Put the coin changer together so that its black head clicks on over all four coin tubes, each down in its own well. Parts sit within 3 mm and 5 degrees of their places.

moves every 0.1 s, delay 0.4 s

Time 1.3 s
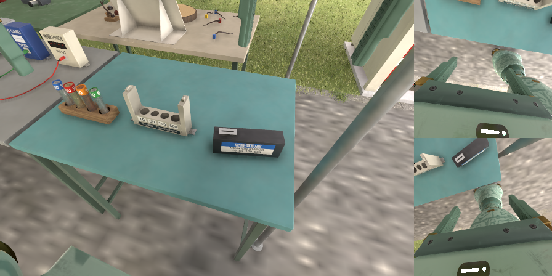C549 R525527305500600500593500463110e580488261 L413543327500600500594500465110e384486261 E521550

hold
B500502500
B501506501
R499500500 L499500500 B502511503
B503517504
B503523505
B504528506
R499499499 B505533507
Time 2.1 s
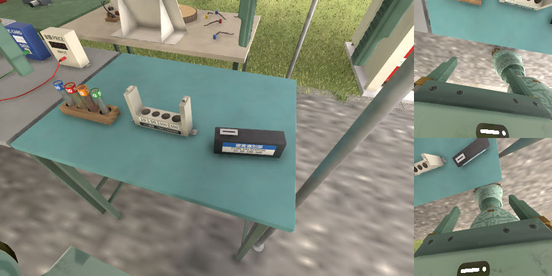C549 R525527305500600500593500463110e580488261 L413543327500600500594500465110e384487261 E521550

B505538508
B505542509
B506546510
B507550511
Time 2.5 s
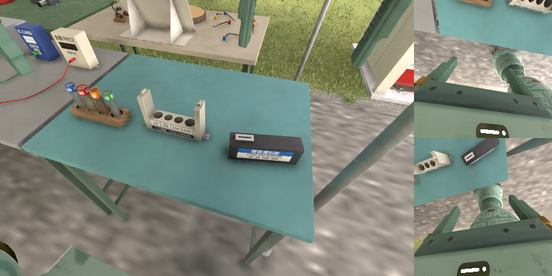C549 R525527305500600500593500463110e582488260 L413543327500600500594500465110e385487260 E521550

B508553512
B508555513
B508558513
B508559513
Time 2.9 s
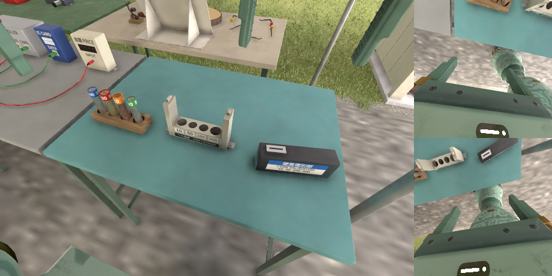C549 R525527305500600500593500463110e582488259 L413543327500600500594500465110e386487260 E521550

B508560513
B508561513
B508560513
B508559513
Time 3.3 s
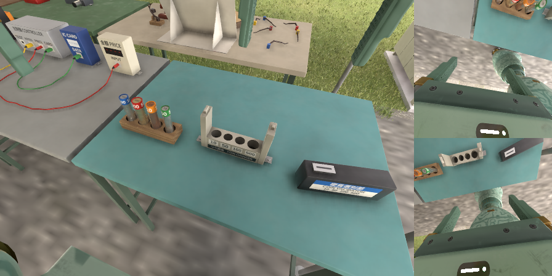C549 R525527305500600500593500463110e583488259 L413543327500600500594500465110e387487260 E521550

B508558513
B508556512
B507554512
B507551511
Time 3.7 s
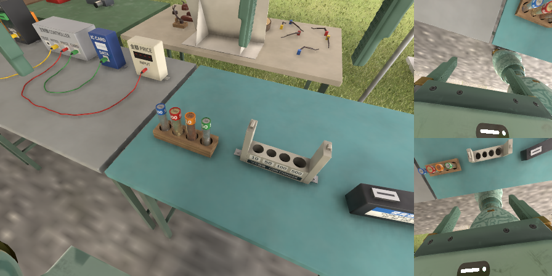C549 R525527305500600499593499463110e583488258 L413543327500600499594499465110e387486260 E521550

B507547510
B506544510
B505540509
B505535508
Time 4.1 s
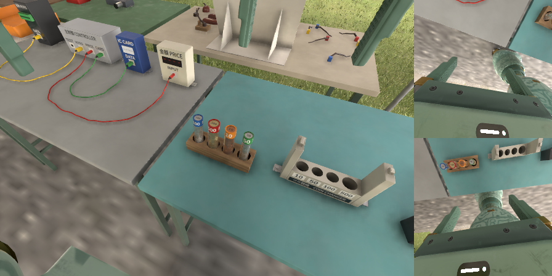C549 R525527305500600499593499463110e583488259 L413543327500600499594499465110e386486260 E521550

B505530506
B504525505
B503520504
B502514503
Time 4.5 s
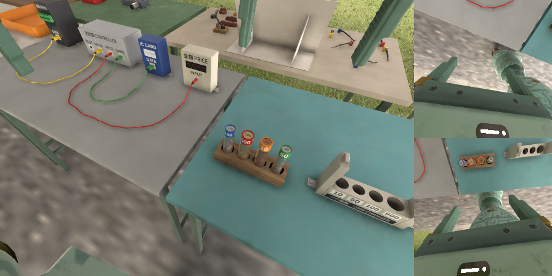C549 R525527305501600499593499463110e582488259 L413543327501600499594499465110e386487260 E521550

B501508502
hold
hold
hold
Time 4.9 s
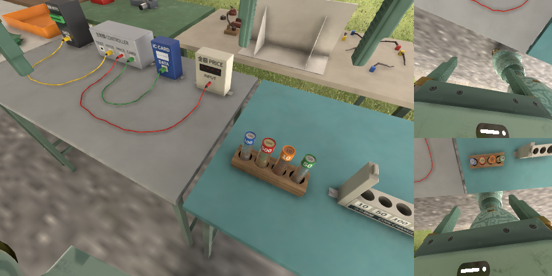C549 R525527305500600499593499463110e581488260 L413543327500600499594499465110e385487260 E521550

hold
hold
hold
hold
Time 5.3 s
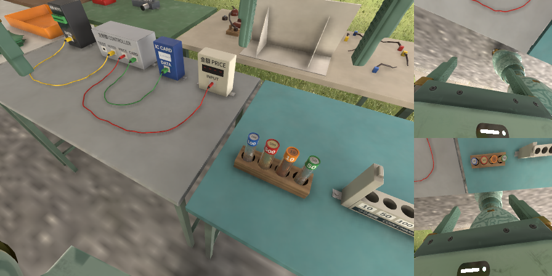C549 R525527305500600500593500463110e580488261 L413543327500600500594500465110e383487261 E521550

E496499
E480496
E451491
E418485
E387479
E366475
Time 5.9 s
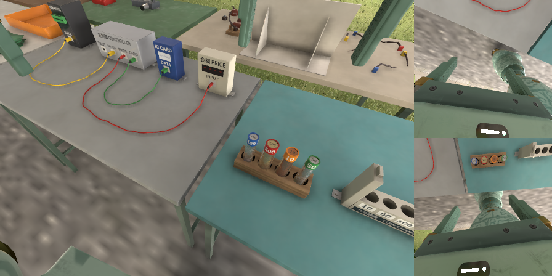C549 R525527305500600500593500464110e580488261 L413543326500600500594500465110e384487260 E520550

E356473
E360474
E375476
E402481
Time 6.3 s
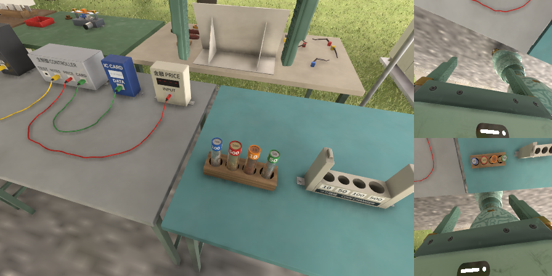C546 R503528309500600500600500492110e568489282 L389544297500600500600500493110e380488225 E504547

E437488
hold
hold
hold
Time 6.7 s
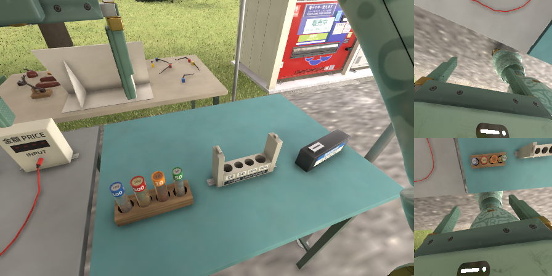C540 R458530296501600500586500550110e526491312 L371546222501600500586500551110e404490158 E469540

hold
hold
hold
R499508503500507500460
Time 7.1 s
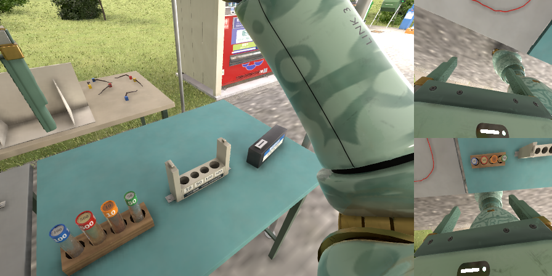C537 R445531285501600500574500568110e508492315 L376547194501600500573500569110e422491139 E457538

R497518506500515500460
R495527510500523500471
R494534512500529500500
R494538513500531500500
R494539513500532500500
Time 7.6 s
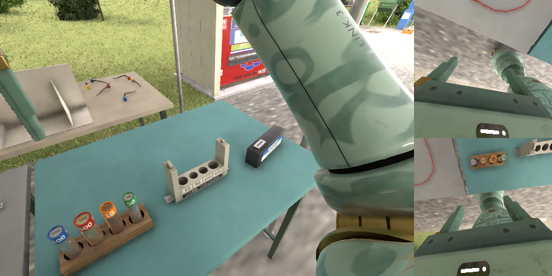C537 R444534286501600500578499562074e507493316 L376547194501600500573500569110e422491139 E456538

R493539514500533501500
R493539514500533501500
R493539514500533500500
R493539513500533500500
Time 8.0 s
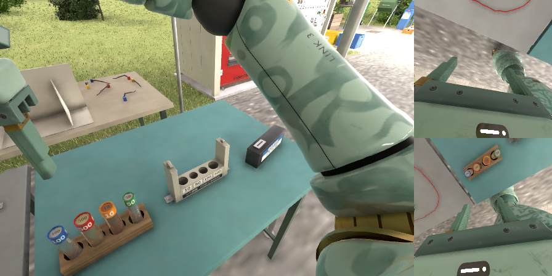C537 R441549291501600500597499524060e506501322 L376547194501600500573500569110e422491139 E456538

R493539513500533501500
R494539513500533501500
R494538514500532500500
R493536513500530500500e496529506
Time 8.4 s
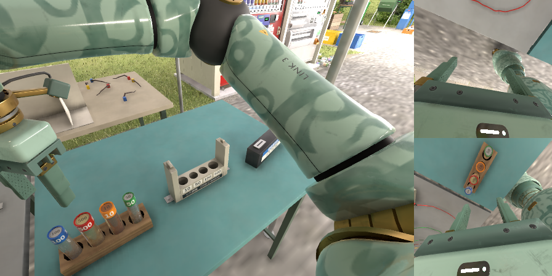C537 R438567297501600500597499474060e503512328 L376547194501600500573500569110e422491138 E456538

R494529510500525500500
R497520507500517501500
R499509503500509501500
hold
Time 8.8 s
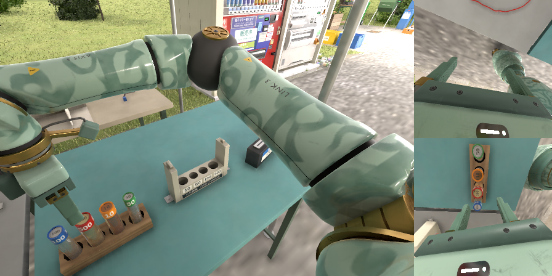C537 R435584303501600500573499432060e502523331 L376547194501600500573500569110e422491138 E456538

R500500500
hold
hold
hold
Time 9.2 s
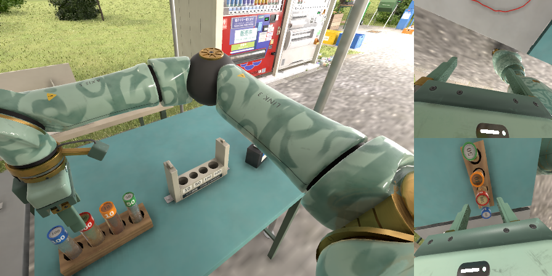C537 R434591306500600499556500417060e501531333 L376547194501600500573500569110e422491138 E456538

hold
hold
R501498499
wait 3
R500508500
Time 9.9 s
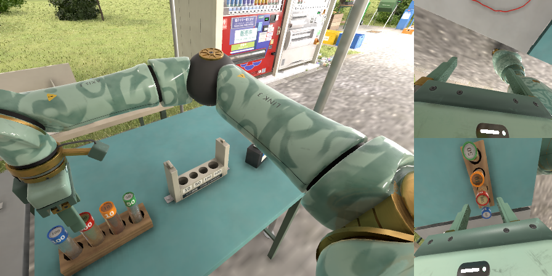C537 R434592306500600500557500418060e501531333 L376547194501600500573500569110e422491139 E456538

R501517501
R501522501
R501524501
R500521500
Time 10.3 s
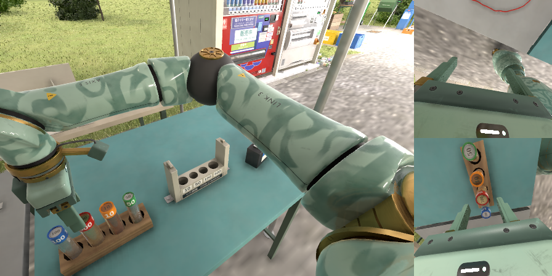C537 R434591306500600500557500418060e501531333 L376547194501600500573500569110e422491139 E456538

R500517499
R500512499
R500508500
hold
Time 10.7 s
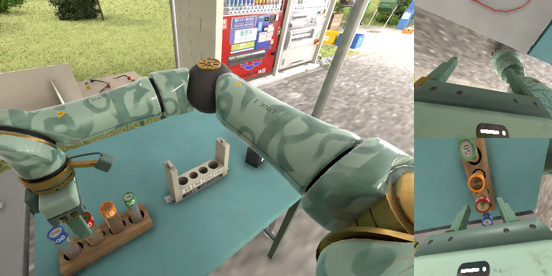C537 R434600306500600500557500418060e501536333 L376547194501600500573500569110e422491138 E456538

hold
R501499500500500500469
hold
hold
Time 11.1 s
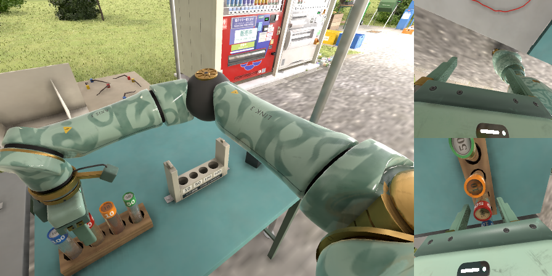C537 R434606306500600500557500418060e500539333 L376547194501600500573500569110e422491139 E456538

hold
hold
R500500500500500500495
hold
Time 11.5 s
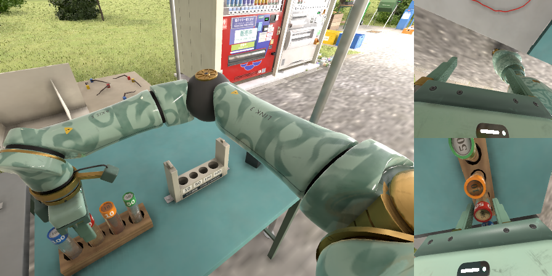C537 R434606306500600500557500418032e500540333 L376547194501600500573500569110e422491139 E456538

hold
R501490499
R501481499
R500474500
R500472502
R498477514
R497486528
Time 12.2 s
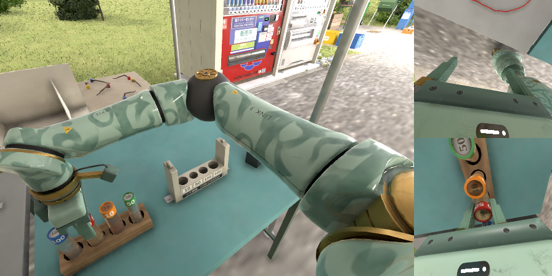C537 R434605306500600500557499418032e500539333 L376547194501600500573500569110e422491138 E456538

R505492540
R516495546
R524496547
R528497545
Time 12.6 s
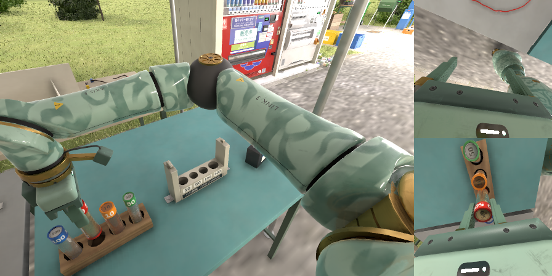C537 R434595309500600500557500418032e502533333 L376547194501600500573500569110e422491139 E456538

R531497543501500500500
R534498541
R536498538
R539498536
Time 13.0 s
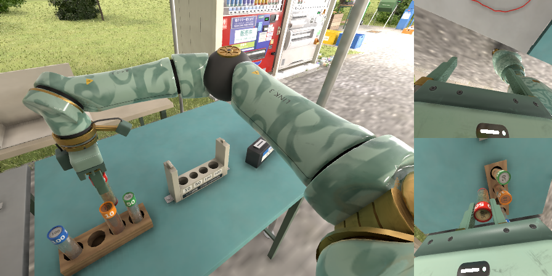C537 R439593327500600499557499418032e511531338 L376547194501600500573500569110e422491138 E456538

R541498533
R543498530
R545498526
R548498522
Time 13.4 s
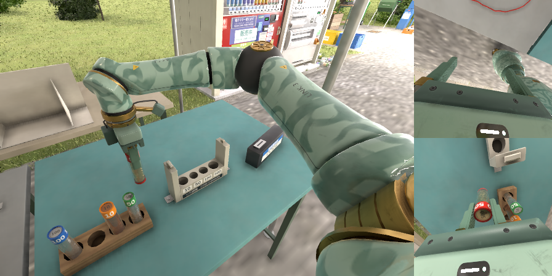C537 R454593345500600500557500418032e526530344 L376547194501600500573499569110e422491138 E456538

R550499518
R550499513500501500500
R550499505
R546498498
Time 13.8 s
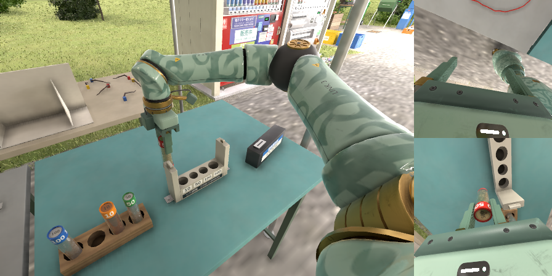C537 R473593359500600500557500418032e544530346 L376547194501600500573499569110e422491138 E456538

R534499491
R521499487
R510499490
hold
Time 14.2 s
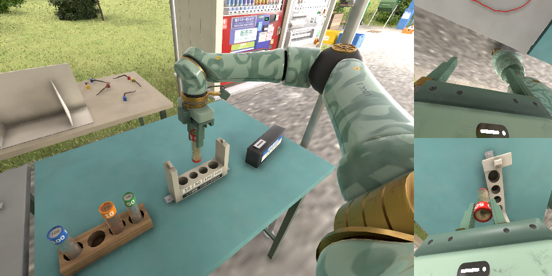C537 R495593364500600500556500417032e564532344 L376547194501600500573499569110e422491138 E456538

hold
hold
hold
hold
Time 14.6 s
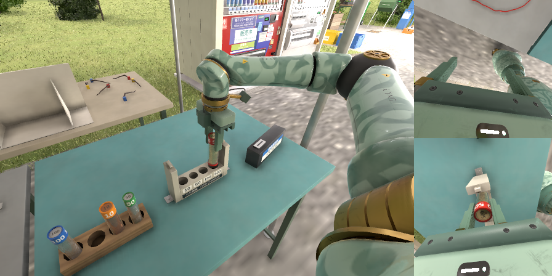C537 R505593360500600500556500417032e575534340 L376547194501600500573500569110e422491138 E456538

hold
R500500500
R500502501
R500503501
R500504501
R500504500
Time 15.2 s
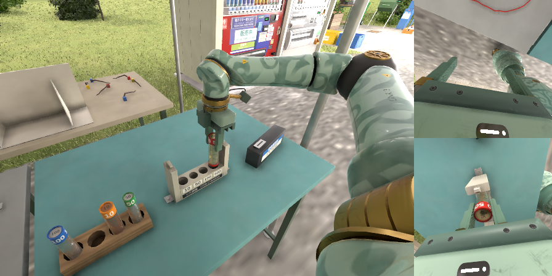C537 R505593360500600499556500417032e575534340 L376547194501600500573500569110e422491138 E456538

R501504500
R501504500
R500504499
R500503499
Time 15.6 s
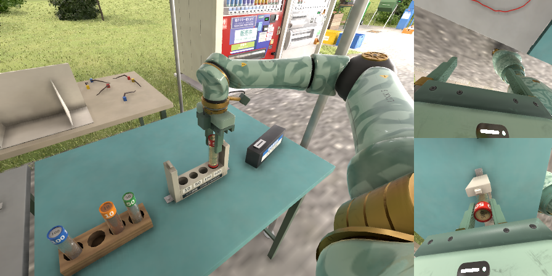C537 R505595361500600499556500417032e574534341 L376547194501600500573500569110e422491138 E456538

R500503499
R500504500
R500504500
R500504499
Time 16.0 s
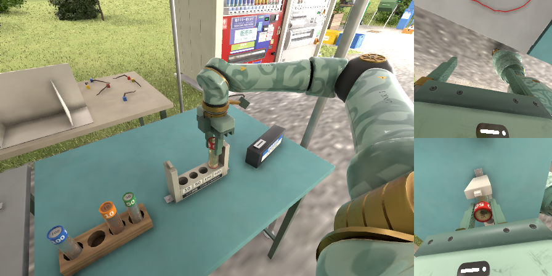C537 R505598361500600499556500417032e574535341 L376547194501600500573500569110e422491138 E456538

R500504499
R500504500
R500504500
R500504499
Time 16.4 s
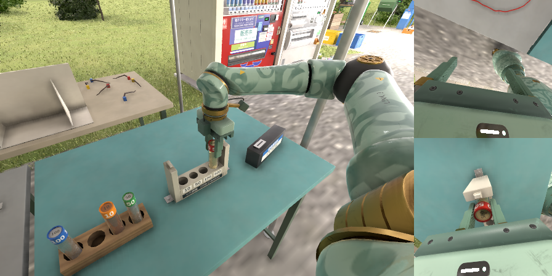C537 R505600361500600499556499417032e574536341 L376547194501600500573500569110e422491138 E456538

R500503499
R501502500
hold
hold
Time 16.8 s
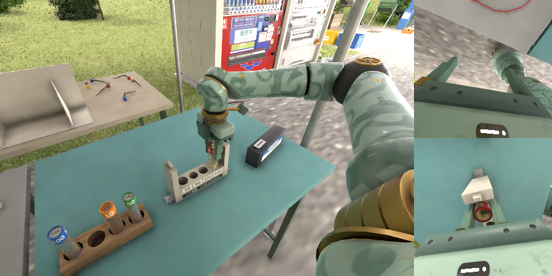C537 R505603361500600499556499417032e574537341 L376547194501600500573500569110e422491138 E456538

hold
R500499500
hold
hold
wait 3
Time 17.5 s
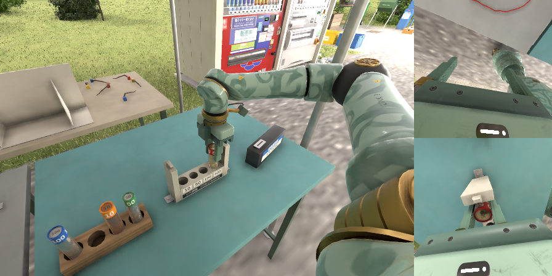C537 R505604361500600499556499417032e574537341 L376547194501600500573500569110e422491138 E456538

hold
hold
R500499500500500500528
hold
hold
R501500499
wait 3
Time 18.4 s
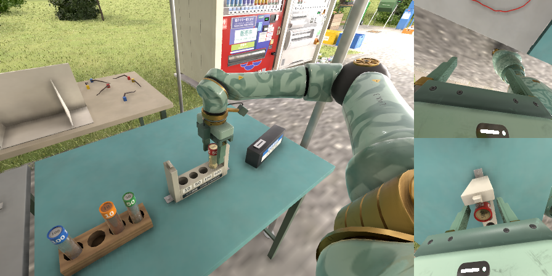C537 R505604361500600499556499417060e574537341 L376547194501600500573500569110e422491139 E456538

R500490500501500500500
R500479500
R500470499
R498468497
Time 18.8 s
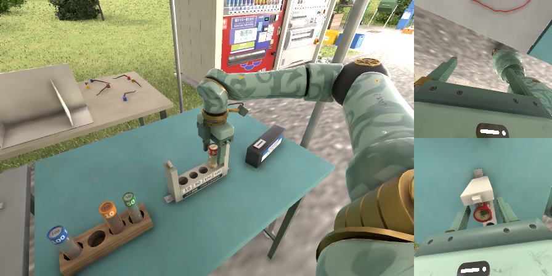C537 R505604361500600499556499417060e574537341 L376547194501600500573500569110e422491139 E456538

R489472490
R478479482
R468486475
R461491470
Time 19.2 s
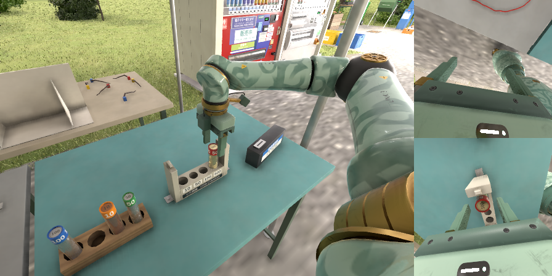C537 R505594361500600500556500417060e574535341 L376547194501600500573500569110e422491139 E456538

R459495467
R459497466
R459500466
R459501467e455494501
